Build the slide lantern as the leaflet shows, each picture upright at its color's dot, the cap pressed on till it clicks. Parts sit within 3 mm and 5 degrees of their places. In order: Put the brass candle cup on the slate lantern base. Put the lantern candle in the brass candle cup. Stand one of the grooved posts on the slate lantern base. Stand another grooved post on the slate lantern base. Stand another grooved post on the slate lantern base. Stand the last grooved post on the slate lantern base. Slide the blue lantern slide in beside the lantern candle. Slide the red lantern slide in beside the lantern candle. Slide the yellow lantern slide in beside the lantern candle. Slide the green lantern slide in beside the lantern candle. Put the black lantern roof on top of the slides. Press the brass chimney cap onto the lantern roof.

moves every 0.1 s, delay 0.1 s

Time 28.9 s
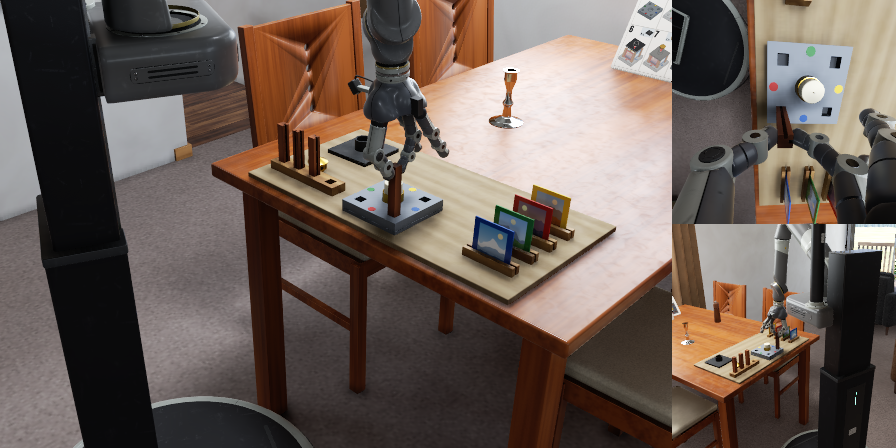C529 R528652586505600505572493569012t500482675i530596676m500517677r470606672e505487571

hold
hold
hold
R500503499
R500506499t500509496i500499500m500485494
R500507499t500503499i500499500m500495498r500501500
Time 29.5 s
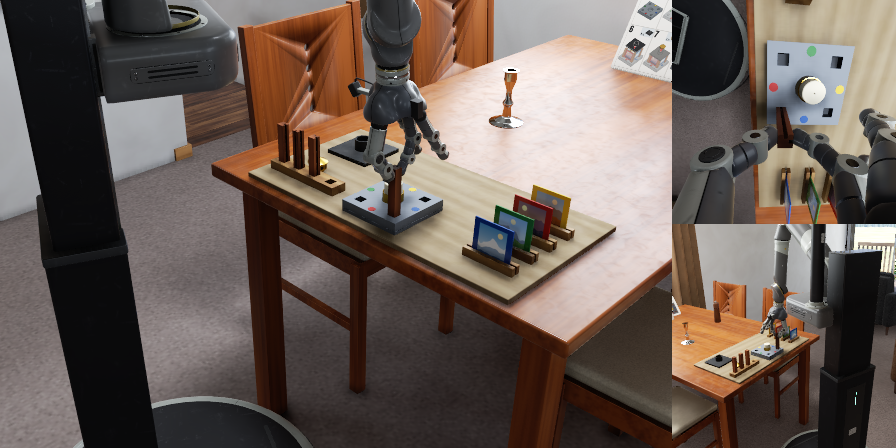C529 R528654585505600505572493569012t500482675i530596676m500517677r470606672e506488572

R500506499t500499500i500501500m500501500
Rt500498500i500501500m500502500
R500501500t500497500m500503500r500501500
Rt500496500m500504500
Rt500493500i500513492m500505500r500508494
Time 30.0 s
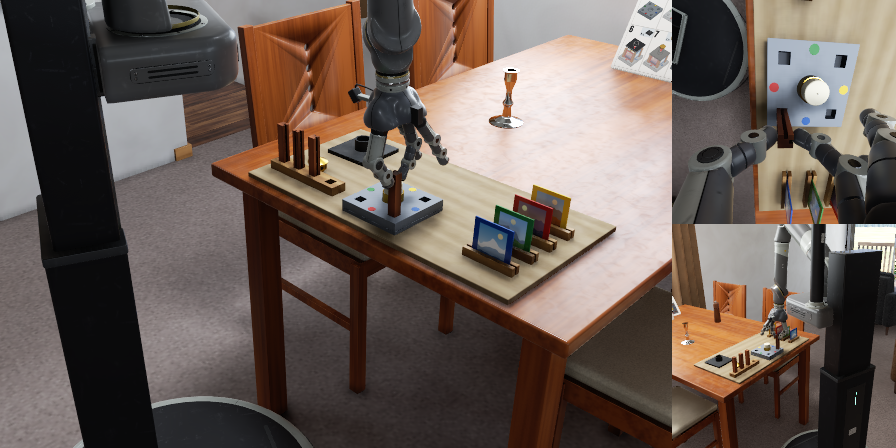C529 R528656585505600505572493569017t500479676i530596676m500520678r470607671e507490572

Rt500495500i500516490m500503500
Rt500496500i500516490r500515489
R500498500i500517488r500515488
R500494500r500511491
R499487500i500510492
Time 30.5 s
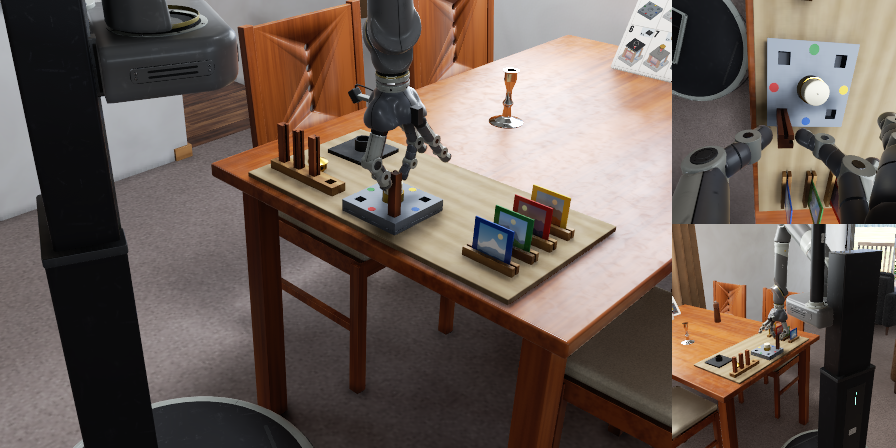C529 R528656585505600505572492569027t500474676i530614665m500524678r470615665e507490572

R498478501r500503497
R495474507t500499500i500503497m500502500r500505496
R487479517
R479487528i500501499
R472495538r500505496
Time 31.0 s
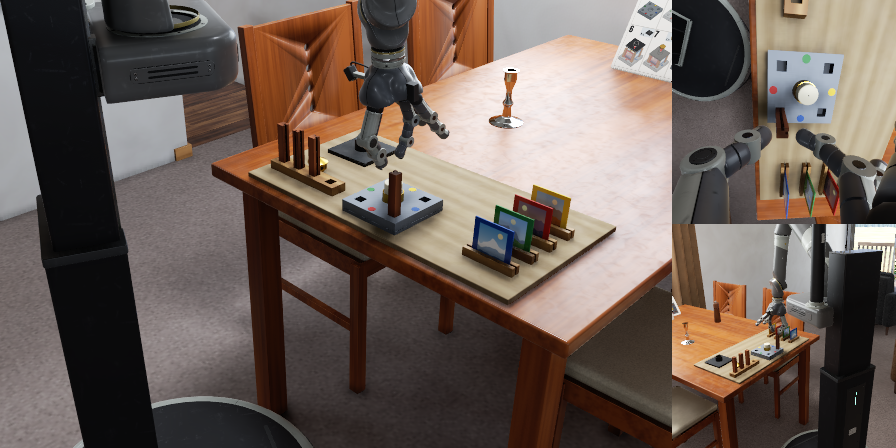C529 R525645589506600506572492569028t500473676i530624657m500525678r470618663e498481573

R467499543r500505496
R466500544499500501500r500504496
R466500544r500503497
R466500545r500503497
R466500544r500505496e463503534
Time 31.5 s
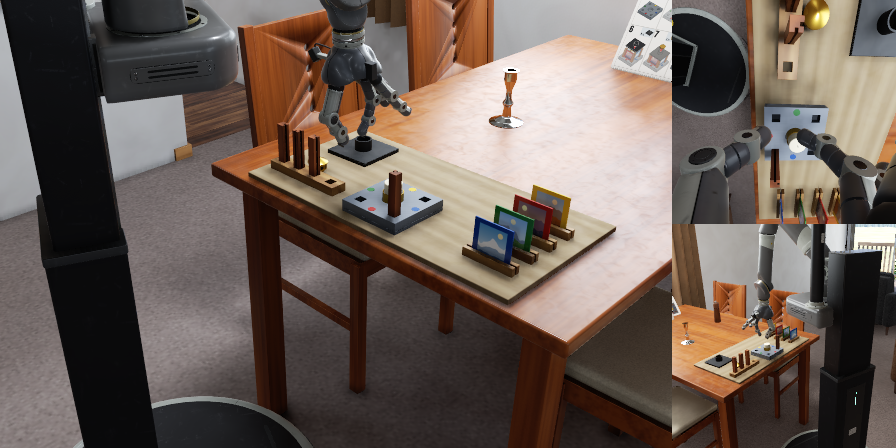C529 R504644614505600504572494569030t500473676i530624657m500526678r470621660e479480596

R466500543
R470502538500499500500r500503497
R478506529
R486509518
R494510508
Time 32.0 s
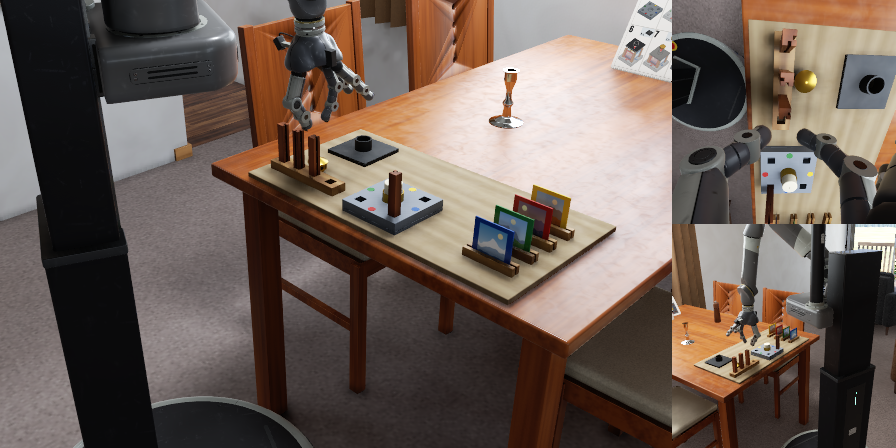C529 R489645633505600504572494569030t500473676i530624657m500526678r470625657e464482608

R498508502
hold
hold
R500500500
hold
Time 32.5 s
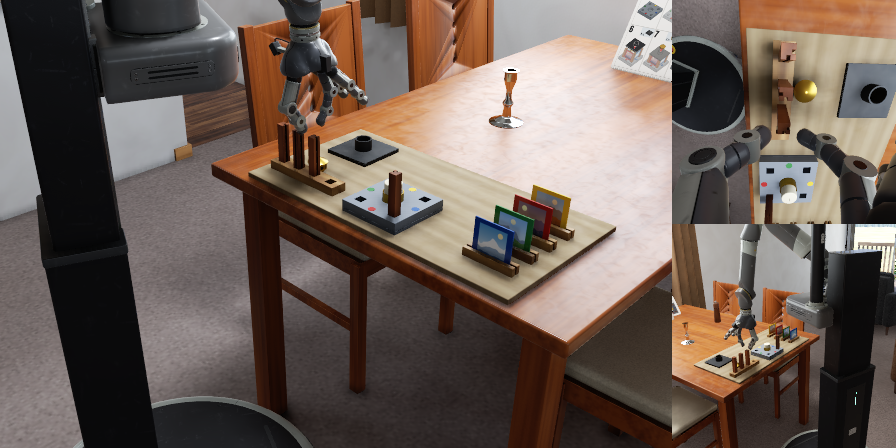C529 R487648635505600504572494569030t500473676i530624657m500526678r470625656e464485610

R501502500
R502505499
R503510499t500505500m500496500
R502517499
R501520499
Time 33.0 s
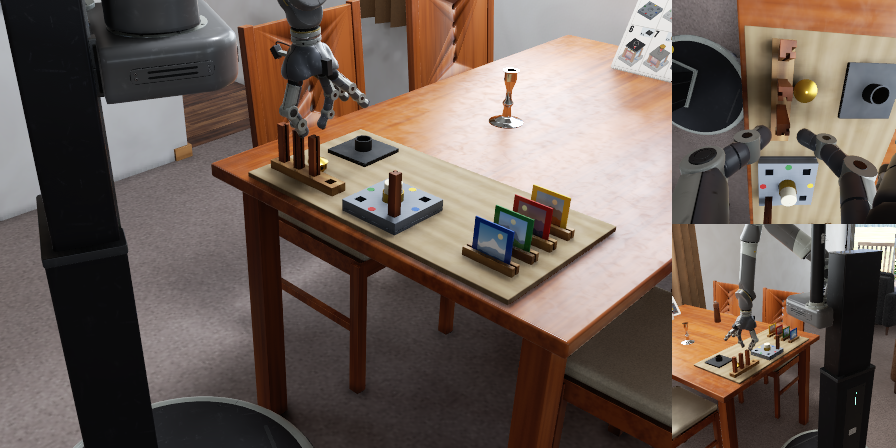C529 R488651635505600504572494570029t500473676i530624657m500525678r470625656e466487611

R501515500t500505500m500496500
R500508500t500505500m500496500
hold
R500500499500500501500t500505500m500496500
Rt500501500m500498500
